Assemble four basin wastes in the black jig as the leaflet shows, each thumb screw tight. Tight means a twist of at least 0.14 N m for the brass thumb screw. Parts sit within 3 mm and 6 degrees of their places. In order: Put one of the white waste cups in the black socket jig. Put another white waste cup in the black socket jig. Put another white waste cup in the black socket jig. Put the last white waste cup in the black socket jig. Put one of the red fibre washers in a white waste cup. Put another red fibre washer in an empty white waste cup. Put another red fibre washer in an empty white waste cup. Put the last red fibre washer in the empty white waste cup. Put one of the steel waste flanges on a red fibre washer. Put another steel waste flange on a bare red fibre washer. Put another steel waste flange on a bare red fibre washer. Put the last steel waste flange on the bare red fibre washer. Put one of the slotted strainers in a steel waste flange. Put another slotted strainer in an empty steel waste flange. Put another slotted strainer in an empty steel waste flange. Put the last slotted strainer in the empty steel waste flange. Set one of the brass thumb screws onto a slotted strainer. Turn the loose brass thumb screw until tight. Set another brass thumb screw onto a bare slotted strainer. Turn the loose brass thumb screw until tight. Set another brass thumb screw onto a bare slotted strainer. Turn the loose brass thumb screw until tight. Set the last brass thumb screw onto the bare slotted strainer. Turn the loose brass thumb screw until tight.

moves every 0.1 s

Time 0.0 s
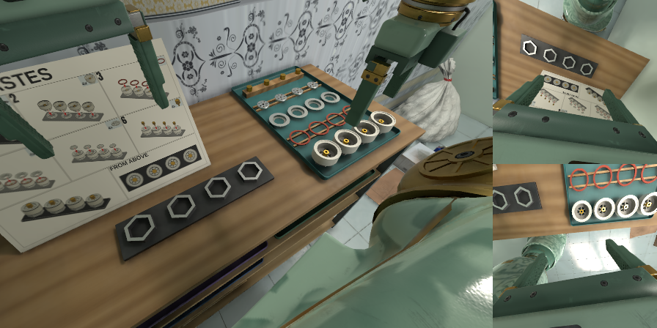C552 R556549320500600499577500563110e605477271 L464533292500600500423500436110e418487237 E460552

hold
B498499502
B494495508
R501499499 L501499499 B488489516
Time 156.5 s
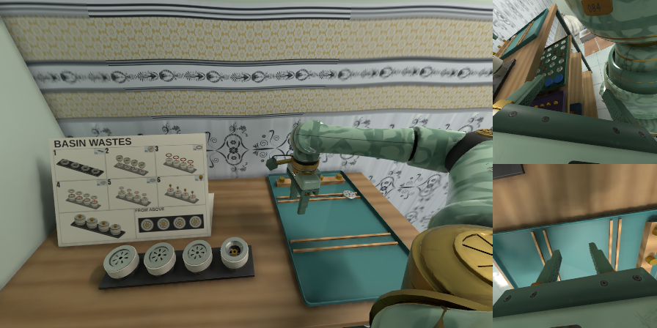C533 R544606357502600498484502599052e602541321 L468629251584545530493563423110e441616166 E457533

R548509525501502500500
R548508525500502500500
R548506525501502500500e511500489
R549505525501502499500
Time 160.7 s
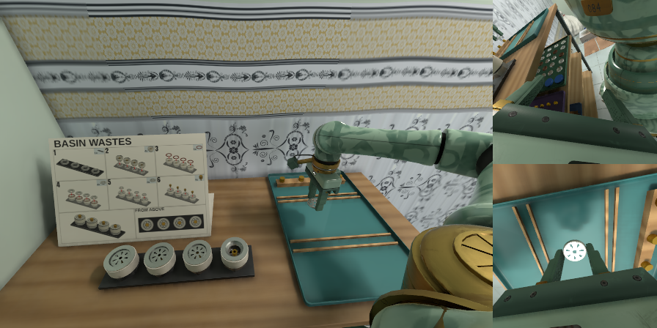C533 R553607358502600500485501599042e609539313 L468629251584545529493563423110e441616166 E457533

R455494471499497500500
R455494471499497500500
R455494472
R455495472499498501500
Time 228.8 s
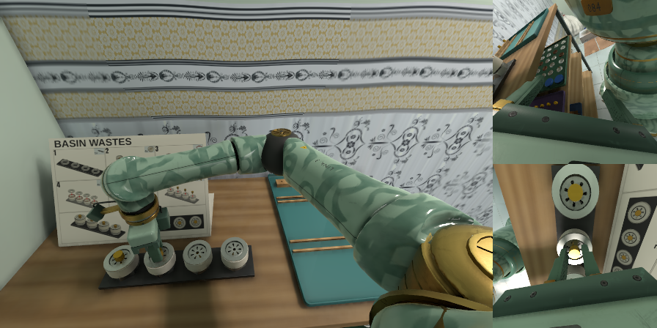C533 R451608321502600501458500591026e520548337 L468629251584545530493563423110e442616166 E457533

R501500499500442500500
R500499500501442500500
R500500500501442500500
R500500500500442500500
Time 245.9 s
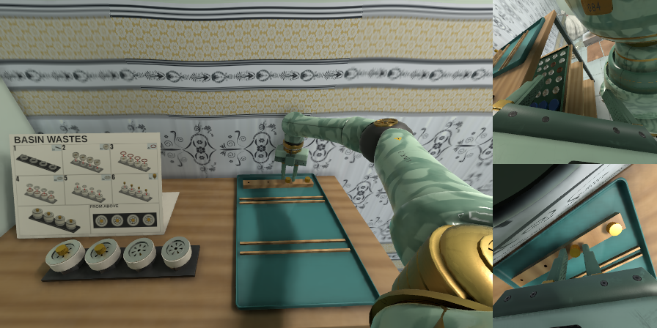C533 R545616402503600499595497469029e572543338 L468629251584545530493563423110e441616166 E457533

hold
hold
R500499500500500500484
hold
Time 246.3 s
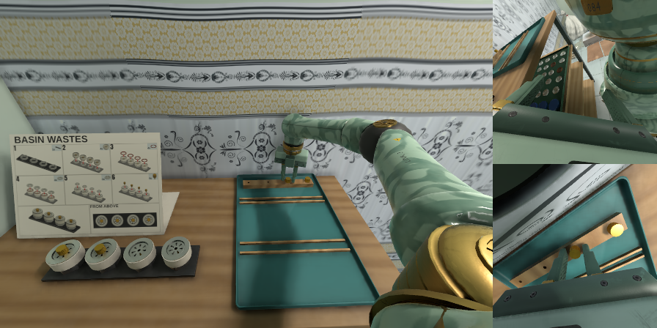C533 R545617402503600499595497469027e572544338 L468629251584545530493563423110e441616166 E457533

hold
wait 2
R501499499500500500492
hold
R500499500
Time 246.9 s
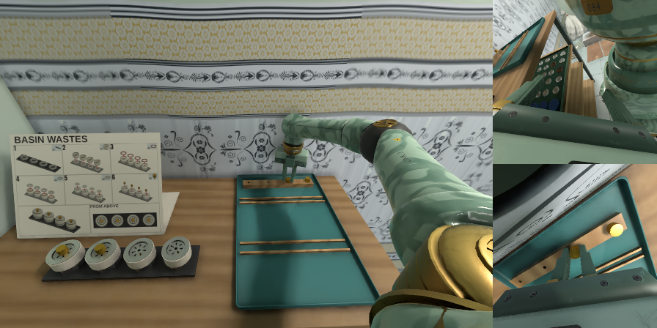C533 R545617402503600499595497469019e572544338 L468629251584545530493563423110e441616166 E457533

hold
R500498500
R500488499
R498477498
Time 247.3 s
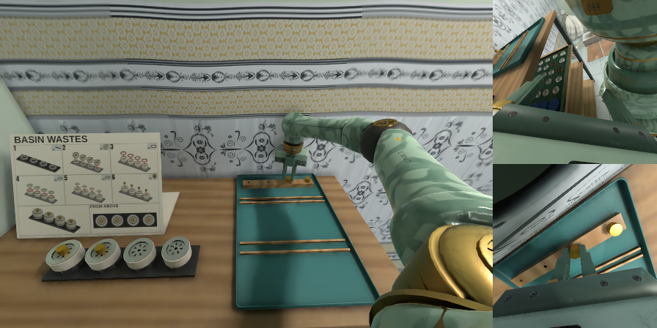C533 R545615402503600499595497469019e573543338 L468629251584545530493563423110e441616166 E457533

R487472490
R474473480
R465482472
R460492468
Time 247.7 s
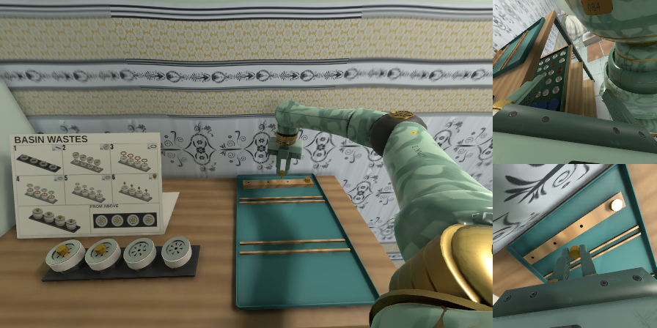C533 R537605397503600500595497468019e576539337 L468629251584545530493563423110e441616166 E457533

R457496467
R456496467e490493503
R456495467e486491504
R457494467
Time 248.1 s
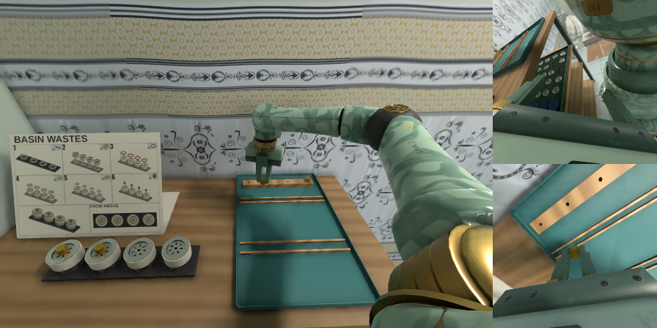C533 R519603383503600500595497468019e572536338 L468629251584545529493563423110e441616166 E457533

R457494467
R458495467500499501500
R460496469500493501500
R463496471500485500500
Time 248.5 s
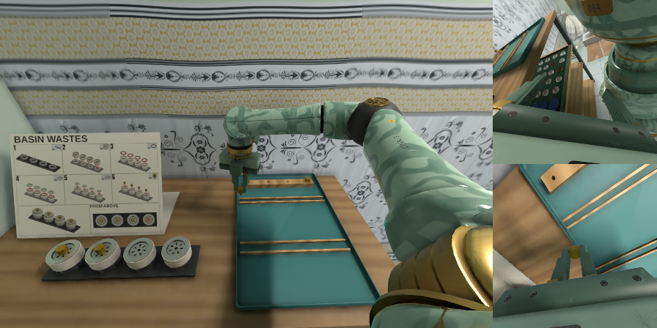C533 R498601368502600501596498473019e563533341 L468629251584545530493563423110e441616166 E457533

R469497476499469500500
R475498481499453500500
R480499485500446500500
R482499486500445500500
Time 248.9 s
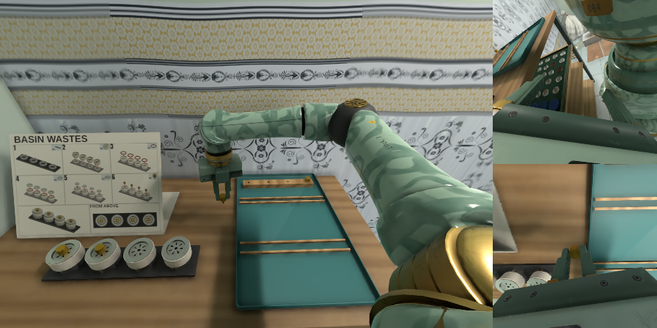C533 R487600360503600501597497524019e554535342 L468629251584545530493563423110e442616166 E457533

R482499486500446500500e486505501
R482499487500446500500e487505500
R482499486500445500500e485507500
R483499486500445500500
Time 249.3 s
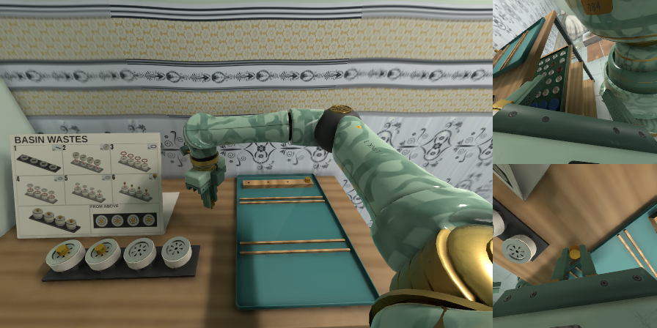C533 R477600354503600501538498593019e547538342 L468629251584545530493563423110e441616166 E457533

R483500486500445500500
R482500486500445500500
R482500486500445500500
R482499487501445500500
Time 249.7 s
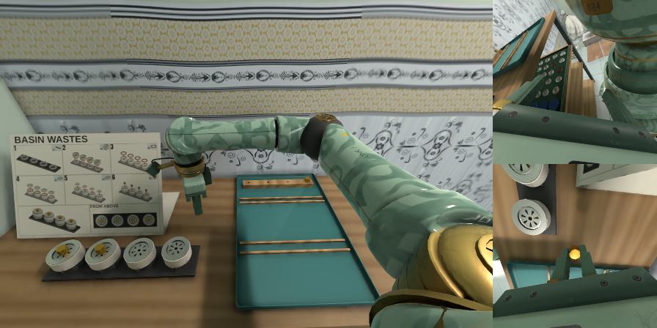C533 R469600348503600501456500590019e540543342 L468629251584545530493563423110e442616166 E457533

R483499487501446500500
R483500486500445500500
R482500486500445500500
R482499486500445500500
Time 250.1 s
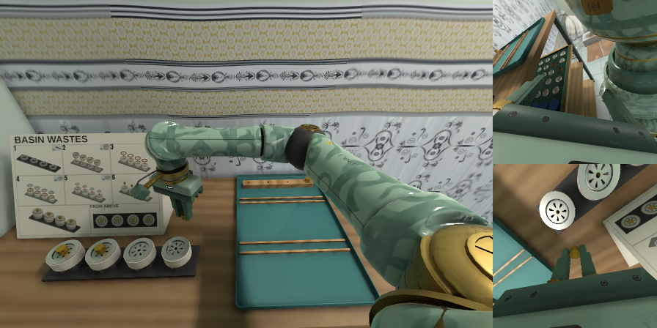C533 R462600343502600501407502538019e532548341 L468629251584545530493563423110e441616166 E457533

R483499486500445500500
R483500486500445500500
R482500486500445501500
R482499486500445501500
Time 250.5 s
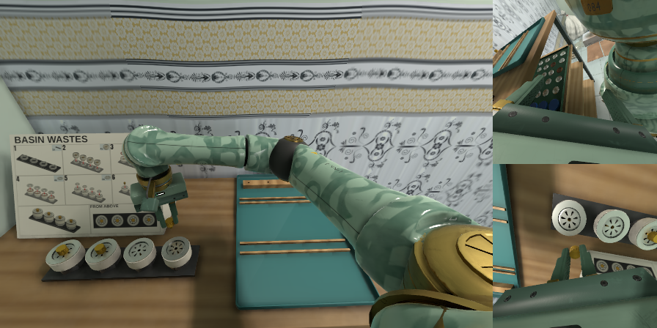C533 R453600336502600501415502447019e524553338 L468629251584545530493563423110e442616166 E457533

R483499486500445500500
R483500486501445500500
R482500486501445500500
R482500487500446500500
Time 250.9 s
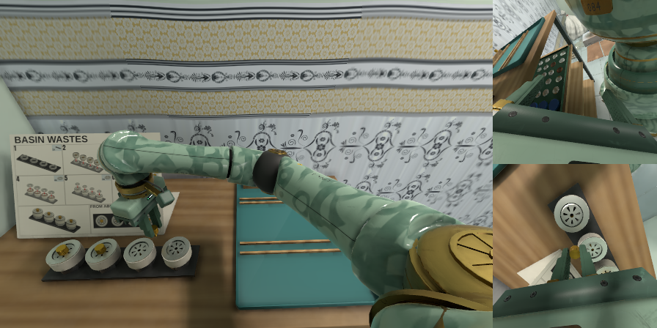C533 R445600330502600502483502401019e515558333 L468629251584545530493563423110e441616166 E457533

R483500487500446500500
R484500487500447500500
R488504490500458500500
R492506494500471501500
